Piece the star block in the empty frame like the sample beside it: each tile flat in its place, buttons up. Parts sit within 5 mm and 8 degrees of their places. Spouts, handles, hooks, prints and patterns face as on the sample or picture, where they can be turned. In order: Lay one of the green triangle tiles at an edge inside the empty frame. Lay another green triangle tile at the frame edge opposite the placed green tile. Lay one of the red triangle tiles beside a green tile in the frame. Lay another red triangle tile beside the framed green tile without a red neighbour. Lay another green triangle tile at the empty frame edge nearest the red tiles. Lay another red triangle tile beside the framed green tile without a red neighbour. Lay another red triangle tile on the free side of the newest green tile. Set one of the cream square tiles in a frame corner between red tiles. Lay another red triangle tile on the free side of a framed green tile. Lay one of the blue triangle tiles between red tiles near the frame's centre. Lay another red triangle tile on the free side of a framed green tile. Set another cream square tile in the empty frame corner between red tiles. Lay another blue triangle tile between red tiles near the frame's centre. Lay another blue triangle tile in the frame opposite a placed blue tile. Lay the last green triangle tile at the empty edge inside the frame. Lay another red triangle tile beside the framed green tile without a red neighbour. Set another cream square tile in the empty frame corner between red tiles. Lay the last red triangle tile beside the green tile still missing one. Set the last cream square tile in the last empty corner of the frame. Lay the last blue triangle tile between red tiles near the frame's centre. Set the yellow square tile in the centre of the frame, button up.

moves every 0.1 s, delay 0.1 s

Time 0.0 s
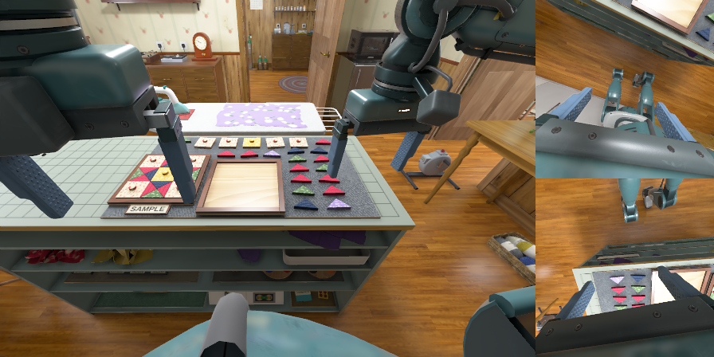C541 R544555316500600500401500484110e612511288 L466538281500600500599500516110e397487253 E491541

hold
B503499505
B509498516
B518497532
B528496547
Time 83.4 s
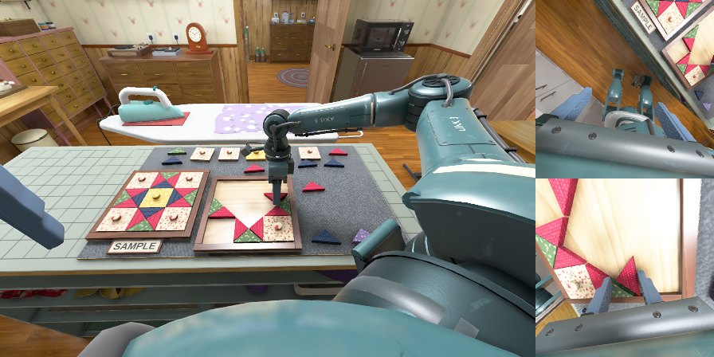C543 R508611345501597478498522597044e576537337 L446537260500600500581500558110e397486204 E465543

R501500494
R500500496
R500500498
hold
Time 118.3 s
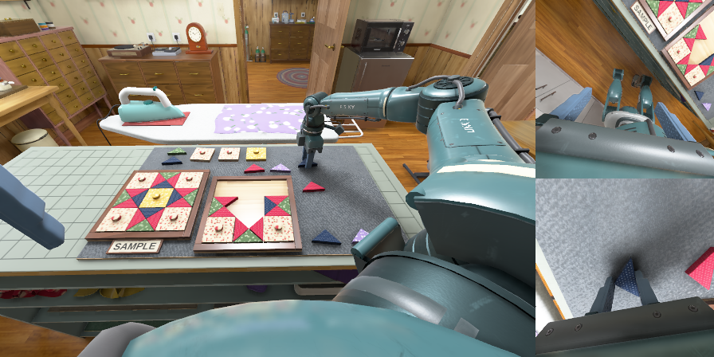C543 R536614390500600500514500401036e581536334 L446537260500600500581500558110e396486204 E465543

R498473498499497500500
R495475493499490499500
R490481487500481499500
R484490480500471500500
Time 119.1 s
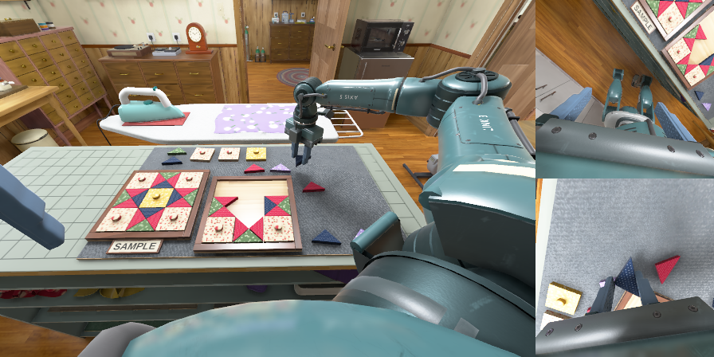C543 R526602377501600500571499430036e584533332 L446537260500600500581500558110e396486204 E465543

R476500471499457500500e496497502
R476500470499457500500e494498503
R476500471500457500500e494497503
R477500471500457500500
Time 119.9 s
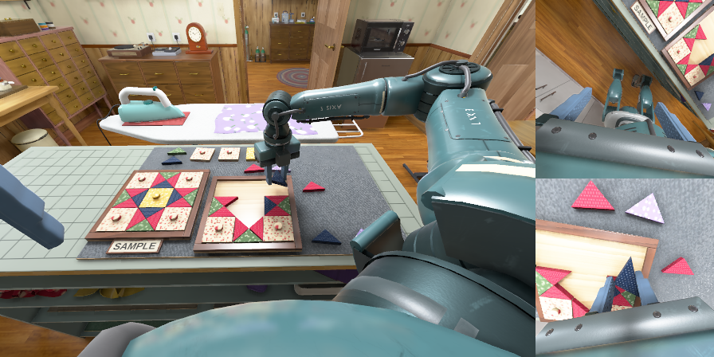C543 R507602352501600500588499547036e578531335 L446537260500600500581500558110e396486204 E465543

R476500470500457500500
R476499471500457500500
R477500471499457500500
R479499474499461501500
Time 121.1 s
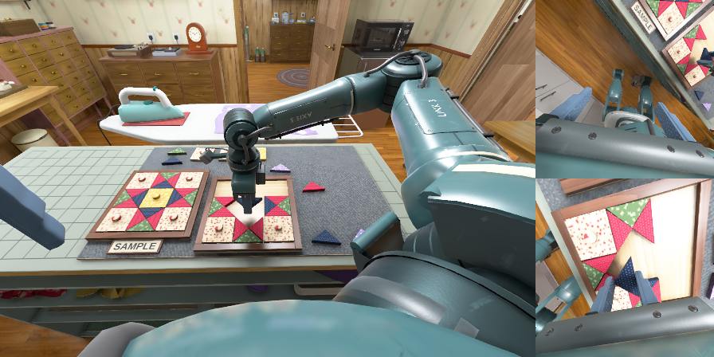C543 R489601330501600499497501600036e561529341 L446537260500600500581500558110e396486204 E465543

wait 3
R500506500
R500513500
R501520500
R500522500
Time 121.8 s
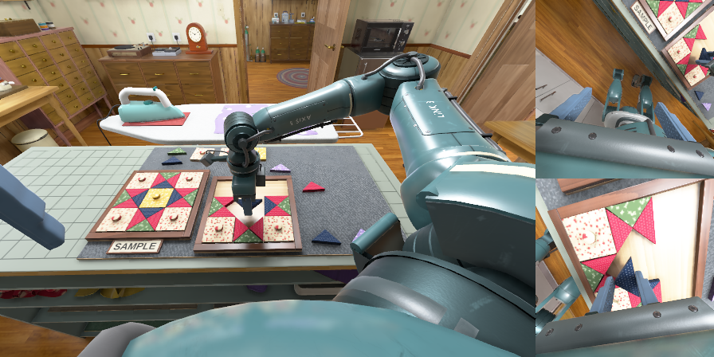C543 R489604330501600499497501600036e561530341 L446537260500600500581500558110e396486204 E465543

R500521500
R500517500
R500511500
R500505500501499501510
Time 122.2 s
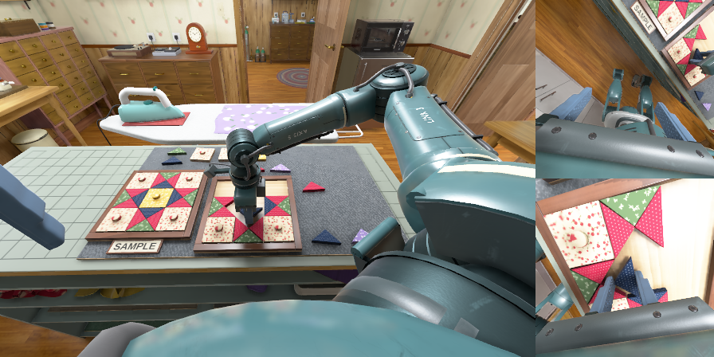C543 R490613330501600499497501600036e559534341 L446537260500600500581500558110e396486204 E465543

R500502500500499500508
R500501500500500500500
R500500500
hold
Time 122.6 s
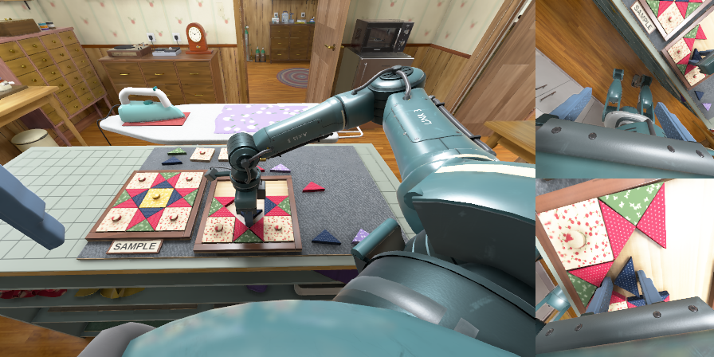C543 R489614330501600500497500600044e559534341 L446537260500600500581500558110e396486204 E465543

hold
hold
R500497500492501500500
R500494500485501500500
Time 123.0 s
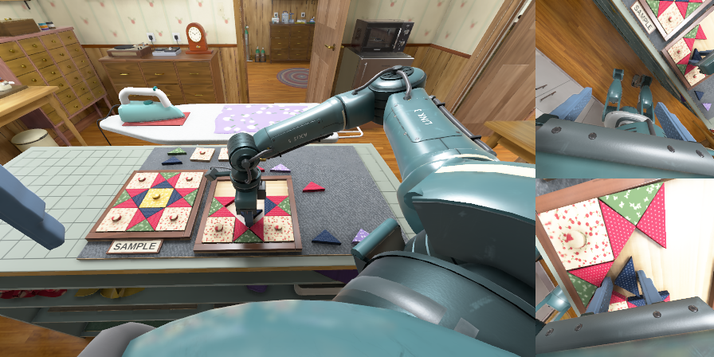C543 R489614330500600499497501600044e559534341 L446537260500600500581500558110e396486204 E465543

R500494499484500500500
R500497496487500500500
R500499493493500500500
R500500491
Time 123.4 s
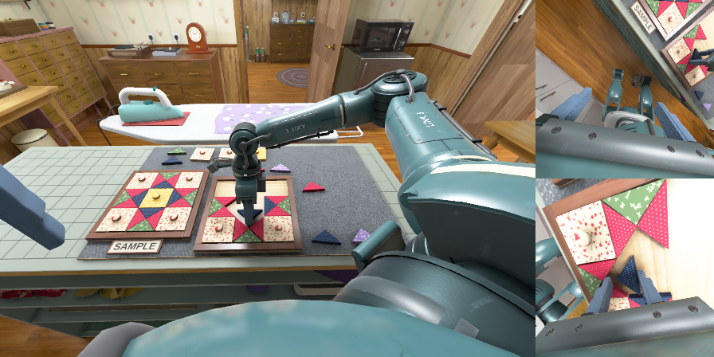C543 R490612329501598478498522598044e561536341 L446537260500600500581500558110e396486204 E465543

R500499490
R500499490e498496500
R500500491
R500500492
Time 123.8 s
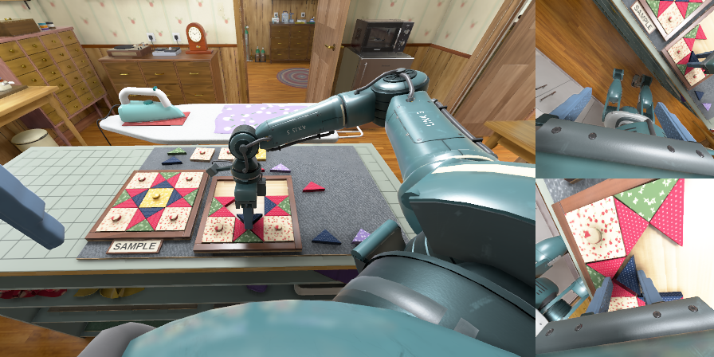C543 R490611325501597478498522597044e561535341 L446537260500600500581500558110e396486204 E465543

R500500494
R500500496
hold
R500500499
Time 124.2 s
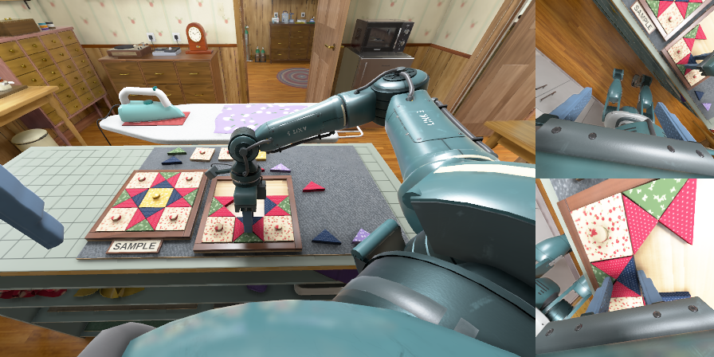C543 R490611323501597478498522597044e560535341 L446537260500600500581500558110e396486204 E465543

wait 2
R500491501
R500480503
R500466502
R501456500
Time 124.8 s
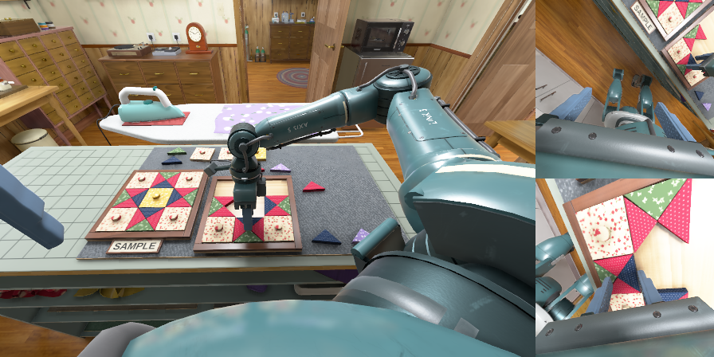C543 R490607323501597478498522597044e561534341 L446537260500600500581500558110e396486204 E465543

R500449500
R500448500499500500531e503479496
R500454499e502480496
R500464499
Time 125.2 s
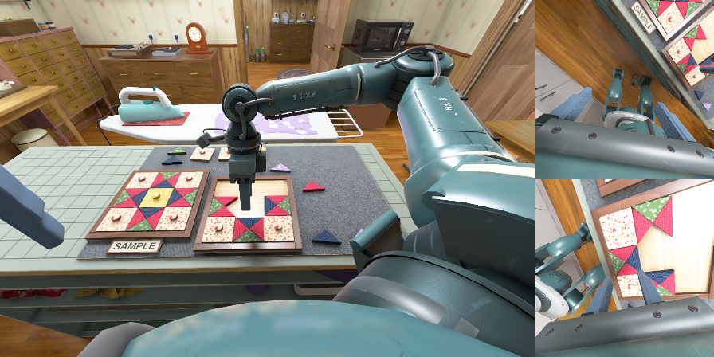C543 R490585323500597477498523597051e564524339 L446537260500600500581500558110e396486204 E465543

R500479500
R500491500
hold
hold
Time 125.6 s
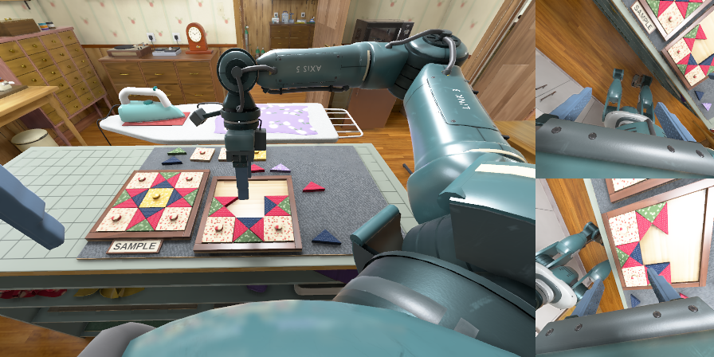C543 R490577323501597477498523597075e564522339 L446537260500600500581500558110e396486204 E465543

hold
B500501498
B499502493
B499503487
B499505479
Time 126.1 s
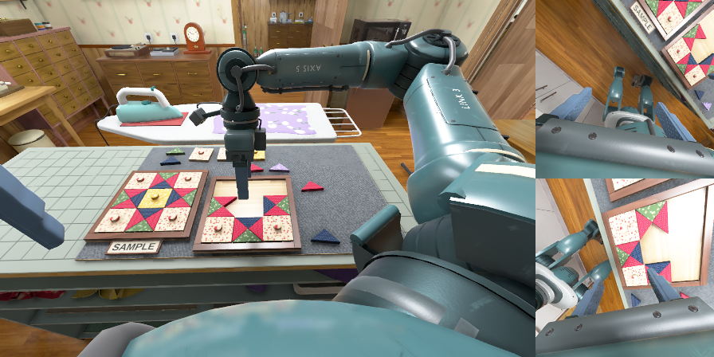C543 R490577323501597477498523597075e564522339 L446537260500600500581500558110e396486204 E465543

B499508472
B499510465
B499511458
B499513452
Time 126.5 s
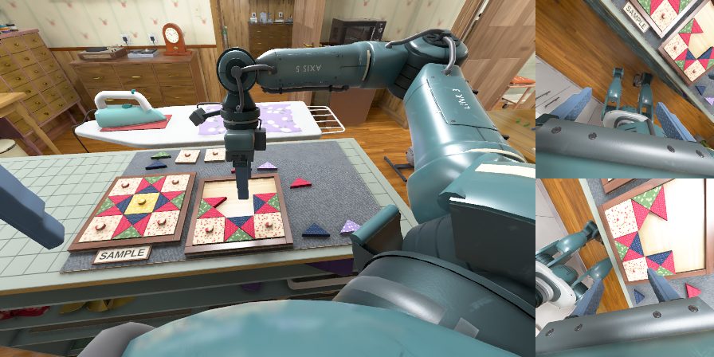C543 R490577323501597477498523597075e563522340 L446537260500600500581500558110e397486203 E465543

B498515446
B498516441
B498517435
B498519430
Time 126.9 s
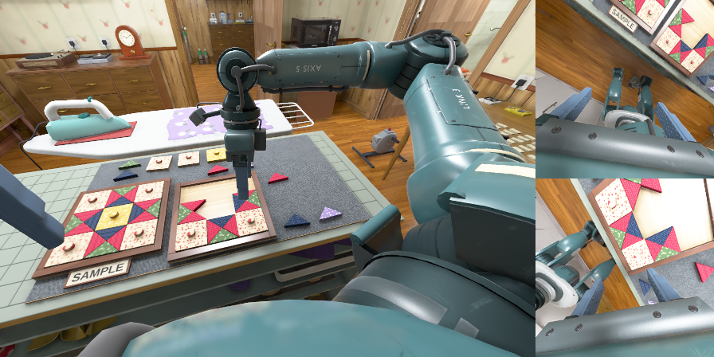C543 R490577323501597477498523597075e564522339 L446537260500600500581500558110e396486204 E465543

R500500501 B498520426
B498521423
B499521420
B499522418
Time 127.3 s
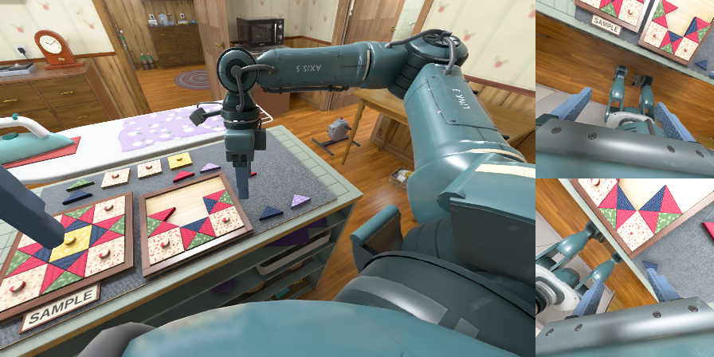C543 R490577323501597477498523597075e564522339 L446537260500600500581500558110e396486204 E465543

B498523416
B498523414
B498523414
B498523414
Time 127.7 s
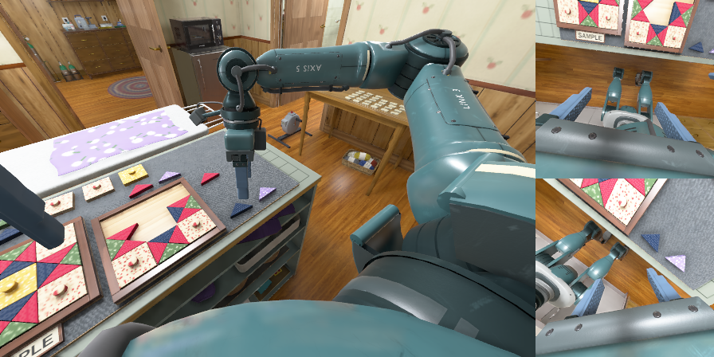C543 R490577323501597477498523597075e561522341 L446537260500600500581500558110e398486202 E465543

B498523415
B498523417
B498522418
B498521420
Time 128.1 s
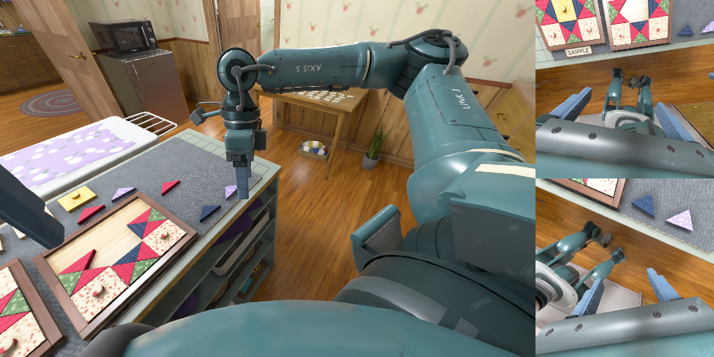C543 R490577323501597477498523597075e564522339 L446537260500600500581500558110e396486204 E465543

B498520424
B498520428
B498519432
B499517436
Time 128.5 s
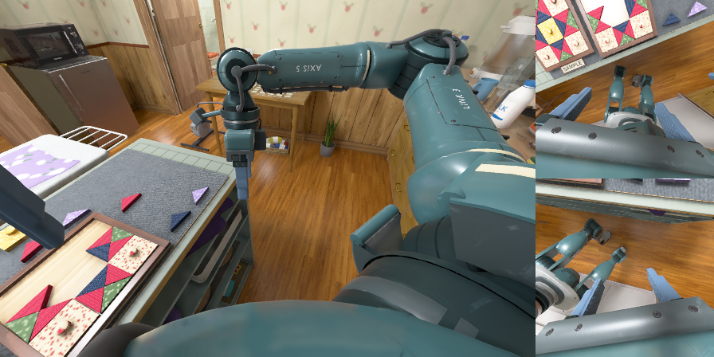C543 R490577323501597477498523597075e562522341 L446537260500600499581500558110e398486202 E465543

B499515442
B499514448
B498513453
B498511460
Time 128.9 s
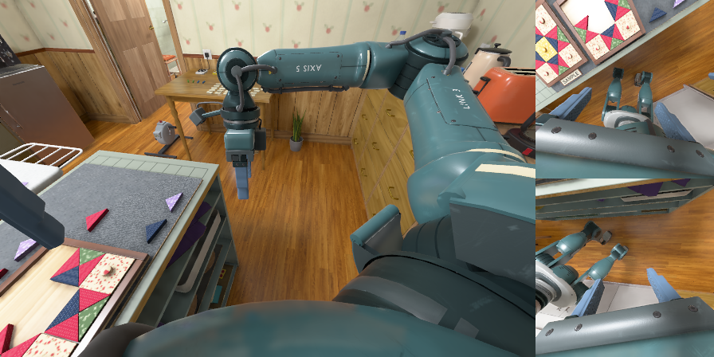C543 R490577323501597477498523597075e563522340 L446537260500600499581500558110e397486202 E465543

B499509467
B499507473
B499505481
B499503488
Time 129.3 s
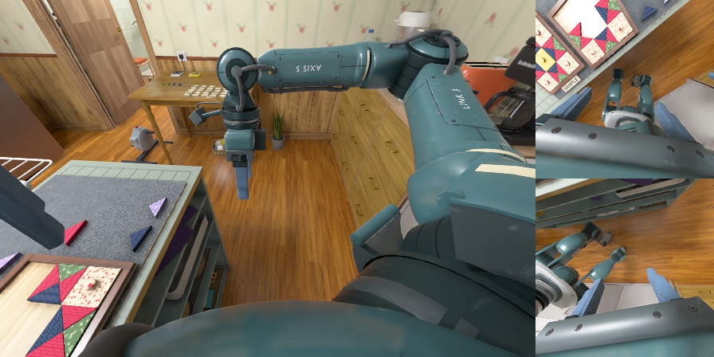C543 R490577323501597477498523597075e564522339 L446537260500600500581500558110e397486203 E465543

hold
hold
hold
E507500
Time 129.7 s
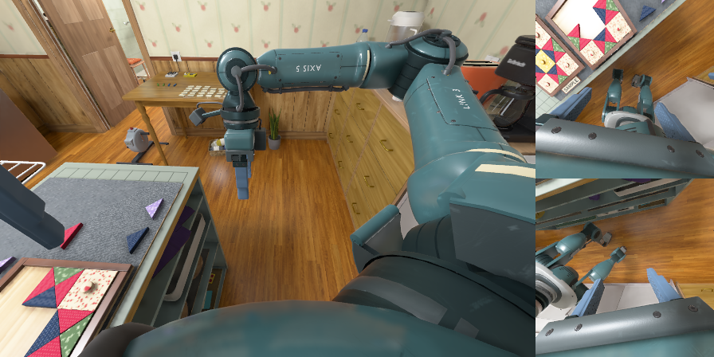C543 R490577323501597477498523597075e564522339 L446537260500600500581500558110e396486204 E465543

E526500
E556500
E589500
E619500
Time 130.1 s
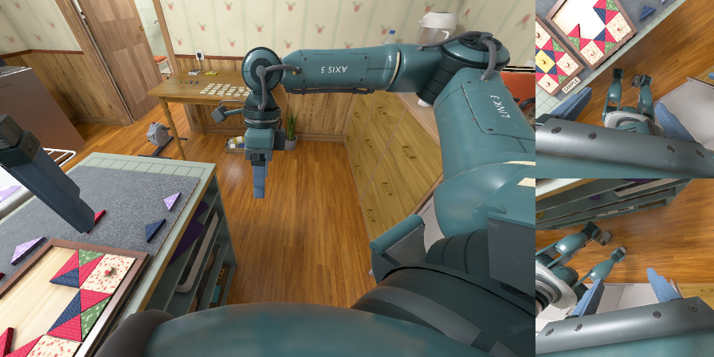C543 R508577324496597477516523596075e584522325 L453537270500600500591500542110e394486224 E476543

E641500
E652500
E652500
E642500
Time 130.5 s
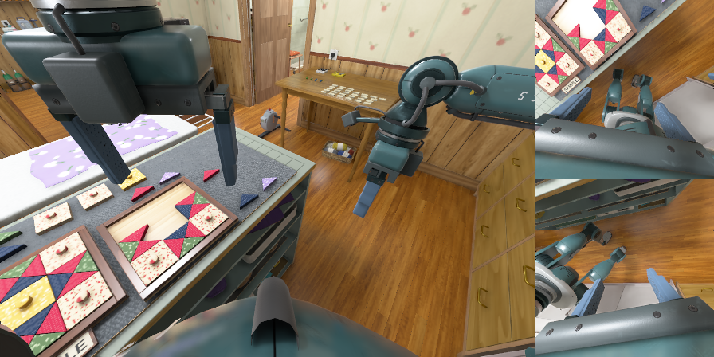C543 R556577308485597482563523575075e622522270 L481537289500600500599500490110e407486280 E506543

E621500
E592500
E556500
hold
